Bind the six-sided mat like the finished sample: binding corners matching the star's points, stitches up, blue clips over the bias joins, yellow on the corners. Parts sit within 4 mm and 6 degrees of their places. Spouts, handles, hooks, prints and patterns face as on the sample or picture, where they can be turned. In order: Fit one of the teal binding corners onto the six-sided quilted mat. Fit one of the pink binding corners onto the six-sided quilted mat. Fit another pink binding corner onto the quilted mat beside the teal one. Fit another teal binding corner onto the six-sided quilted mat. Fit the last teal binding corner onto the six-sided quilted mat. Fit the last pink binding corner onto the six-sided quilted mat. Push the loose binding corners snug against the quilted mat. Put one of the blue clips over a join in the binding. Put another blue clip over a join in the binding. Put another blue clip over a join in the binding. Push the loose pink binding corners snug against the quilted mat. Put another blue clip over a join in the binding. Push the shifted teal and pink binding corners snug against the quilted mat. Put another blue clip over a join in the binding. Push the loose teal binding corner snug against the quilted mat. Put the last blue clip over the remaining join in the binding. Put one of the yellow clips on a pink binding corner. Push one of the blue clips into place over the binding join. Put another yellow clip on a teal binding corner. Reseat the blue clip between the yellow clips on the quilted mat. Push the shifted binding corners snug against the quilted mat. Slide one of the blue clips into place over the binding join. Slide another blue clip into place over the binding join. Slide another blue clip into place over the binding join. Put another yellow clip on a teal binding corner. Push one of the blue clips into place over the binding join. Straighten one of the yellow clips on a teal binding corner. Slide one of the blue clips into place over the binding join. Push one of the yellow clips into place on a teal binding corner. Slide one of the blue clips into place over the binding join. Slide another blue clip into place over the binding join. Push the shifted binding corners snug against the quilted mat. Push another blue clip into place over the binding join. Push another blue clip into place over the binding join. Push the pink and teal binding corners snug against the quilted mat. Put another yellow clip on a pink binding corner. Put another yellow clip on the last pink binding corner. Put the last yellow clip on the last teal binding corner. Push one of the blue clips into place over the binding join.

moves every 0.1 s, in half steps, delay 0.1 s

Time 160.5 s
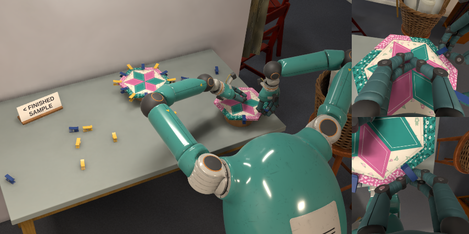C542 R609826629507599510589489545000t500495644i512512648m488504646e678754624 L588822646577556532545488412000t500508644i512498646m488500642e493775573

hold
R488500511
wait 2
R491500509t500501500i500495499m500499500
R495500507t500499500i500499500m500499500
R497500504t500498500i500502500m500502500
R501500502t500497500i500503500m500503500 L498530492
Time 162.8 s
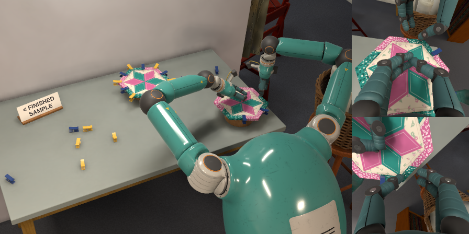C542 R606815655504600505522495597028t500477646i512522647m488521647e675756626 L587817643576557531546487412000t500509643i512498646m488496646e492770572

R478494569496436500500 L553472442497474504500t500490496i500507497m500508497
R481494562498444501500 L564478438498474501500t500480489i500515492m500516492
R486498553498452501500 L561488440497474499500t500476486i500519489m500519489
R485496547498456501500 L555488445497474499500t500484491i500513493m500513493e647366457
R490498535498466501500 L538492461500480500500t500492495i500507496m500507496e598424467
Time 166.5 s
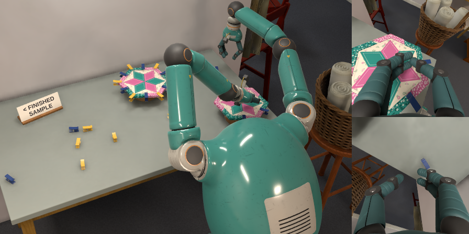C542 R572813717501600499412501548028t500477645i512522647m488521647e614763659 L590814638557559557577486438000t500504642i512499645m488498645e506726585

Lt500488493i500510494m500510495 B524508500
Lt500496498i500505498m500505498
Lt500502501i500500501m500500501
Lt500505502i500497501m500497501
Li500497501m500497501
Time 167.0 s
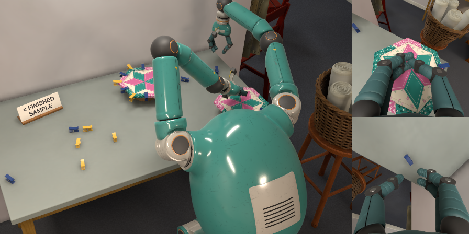C542 R566813723501600499412501548028t500477645i512522647m488521647e609764664 L584813645557559557577486438000t500504642i512499645m488498645e501726590

Lt500503501
hold
hold
Lt500495498i500504498m500504498
Lt500485492i500513494m500513494
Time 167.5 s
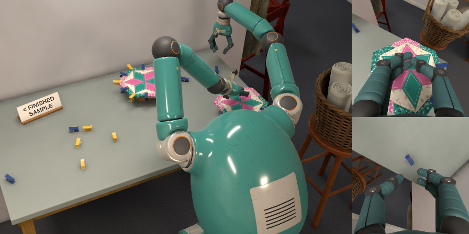C542 R566813723501600499412501548028t500477645i512522647m488521647e610763664 L584813644557559557577486438000t500507643i512496646m488496646e501726590

Lt500477486i500520489m500520489
R500504500 Lt500482489i500516491m500516491
R500516500 Lt500489494i500509495m500509495
R502536499 Lt500497498i500504498m500504498
R502562499 Lt500503501i500499501m500499501
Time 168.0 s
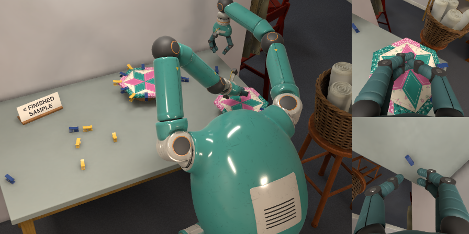C542 R566815723501600499412501548028t500477645i512522647m488521647e611765664 L584813645557559557577486438000t500502641i512500645m488499644e501726590

R502578499501500502500 Lt500506503i500497502m500497502
R502564499 Lt500505502i500497501m500497501
R502542499
R499520498
Lt500501500
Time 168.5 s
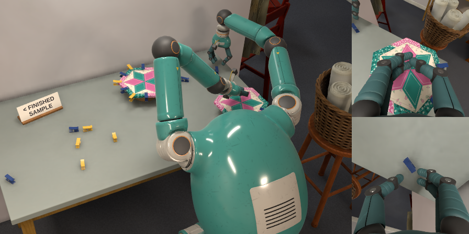C542 R566830723500600499412500548028t500477645i512522647m488521647e615771666 L584813645557559557577486438000t500507643i512497646m488496646e501726590

Lt500489495i500508496m500508496
Lt500479489i500516492m500516492
R498500501502500499500 Lt500477486i500519489m500519489
R497508504 Lt500485492i500513494m500513494
R496518505 Lt500493496i500507497m500507497
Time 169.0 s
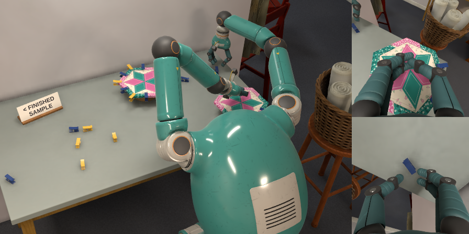C542 R566831723500600500412500548028t500477645i512522647m488521647e615771666 L584813645557559557577486438000t500502641i512499645m488499644e501726590

R496530505 Lt500500499i500501500m500501500
R497534504e496512500 Lt500506502i500497501m500497501
R500530500e499508503 Lt500505502i500497501m500497501
R500520500e501504502
Lm500498501
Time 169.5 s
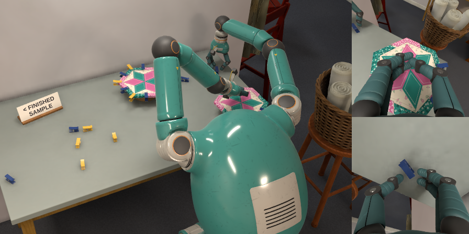C542 R565838724500600500412500548028t500477645i512522647m488521647e613774666 L584813645557559557577486438000t500505642i512497646m488497646e501726590

R500502500
hold
Lt500490495i500508496m500508496
Ri500499500 Lt500481489i500516491m500516491
Lt500477486i500519489m500519489
Lt500486492i500513494m500513494
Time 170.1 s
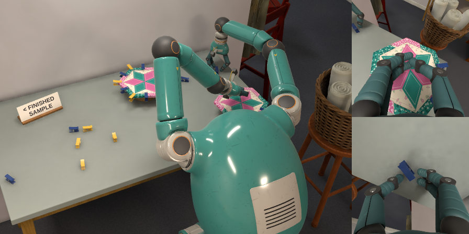C542 R565839724500600500412500548028t500477646i512522647m488521647e613774666 L584813645557559557577486438000t500503641i512499645m488499645e501726590

R502502499 Lt500494497i500507497m500507497
Lt500501500i500501500m500501500
Lt500506503i500497502m500497502
Li500497501m500497501
Rt500501500i500499500m500499500 Lt500504502i500497501
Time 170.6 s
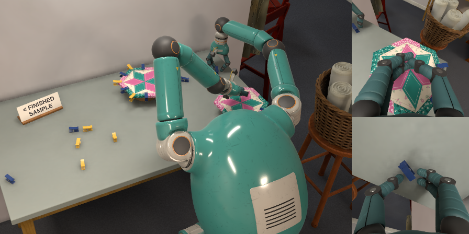C542 R565839724500600500412500548028t500477646i512522647m488522647e614774666 L584813645557559557577486438000t500504642i512498646m488498646e501726590

Rt500505500i500495500m500495500
R500502500
Rt500505500i500495500m500495500
Rt500505500i500495500m500495500 Lt500490495i500509496m500508496
Rt500505500i500495500m500495500 Lt500480488i500517491m500516491
Rt500505500i500495500m500495500 Lt500477486i500520489m500519489
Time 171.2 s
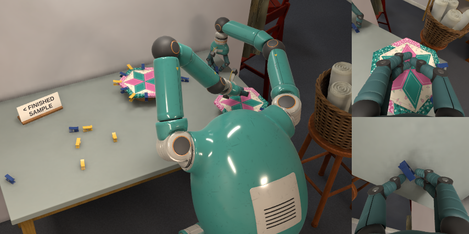C542 R565839724500600500412500548015t500483646i512516647m488516647e614774666 L584813645557559557577486438000t500505642i512497646m488497645e501726590

Rt500505500i500495500m500495500 Lt500485491i500513493m500513493
Rt500505500i500495500m500495500 Lt500493497i500506497m500507497
Rt500505500i500495500m500495500 Lt500500499i500501500m500501500
Rt500505500i500495500m500495500 Lt500506503i500496502m500497502
Rt500505500i500495500m500495500 Lm500497501
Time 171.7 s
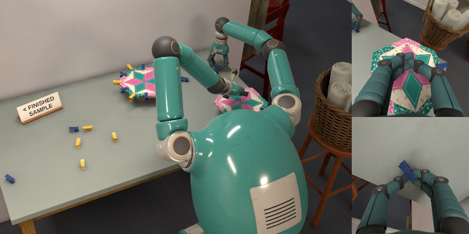C542 R565839723500600500412500548002t500490646i512510647m488509647e614774666 L584813644557559557577486438000t500503641i512499645m488498645e501726590

Rt500502499i500498499m500499499 Lt500504502
Rt500505497i500495497m500498498 Lt500503501
hold
Rt500506498i500493498m500497499 Lt500501500i500501500m500501500
R500494500i500494498 L500500500498498496500t500489495i500509496m500509496
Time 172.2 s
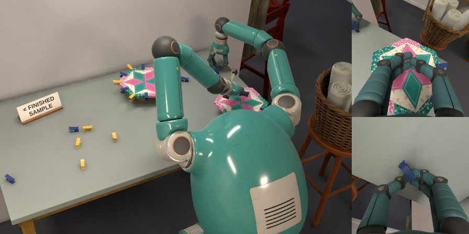C542 R565839724500600500412500548000t500492645i512510647m488505645e614774666 L584813645557559557577486438000t500507643i512496647m488496646e501726590

R500482500 L500500500494494494500t500479488i500517490m500517491
R506470494500506500500 L498500501486486487500t500477486i500519488m500519489e476518511
R519464481503512501500t500504498i500492497 L501500502477480478500t500485492i500513493m500512494e457534521
R537466459503522501500 L499502503468472470500t500494497i500507497m500507497
R554466439503532501500 L499502503462466464500t500500499i500501500m500501500
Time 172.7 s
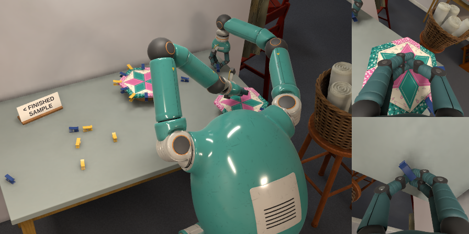C542 R567834722500600501414500551000t500493645i512510647m488504645e618771666 L584814645557560557581473448000t500501641i512500644m488499644e496730592

R570470423501540502500 L499502503460462460500t500506502i500497501m500497501
R578472417502544504500e619468459 L499502503459462458500i500497501m500497501
R579476414502546504500e614472450 L497502504458462459500
R579480412502546504500 L498502501457462462500
R581484411502546504500 L501500502457462462500
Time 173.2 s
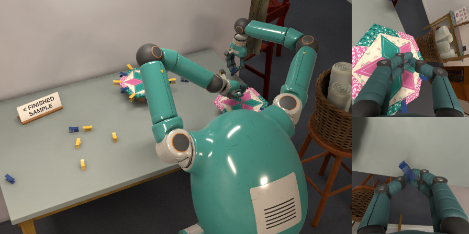C542 R587825700498600505441495581000t500493645i512510647m488504645e653762653 L584814645560560554571430499000t500505642i512497646m488496646e486742598

R582488412502546504500 L499500503457462462500e467548515
R580490413502546504500 L499502503457462462500
R579492412500548504500 L498502501457462462500t500490495i500508496m500508496
R577498415500546504500 L500502500457462462500t500481489i500516491m500516491
R572502422500540504500 L502502499458462464500t500478486i500519489m500519489
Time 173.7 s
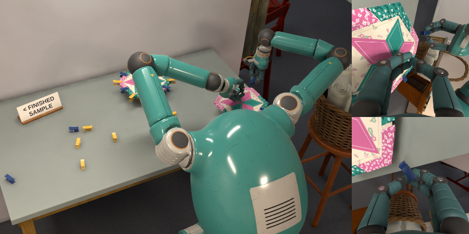C542 R608822676497600509481491598000t500493645i512510647m488504645e678765633 L584814646562560551535421550000t500504642i512497646m488497645e478754601

R556508436500532504500e553526426 L502502499456462465500t500486492i500512494m500512494
R533512452499524503500e534524450 L502502499456462465500t500494497i500506497m500506497
R509514470500514500500 L502502499455462463500t500501500i500501500m500501500
R490512481 L500502500454462466500t500506503i500496502m500496502
R485510490 L500502500454462466500t500506502
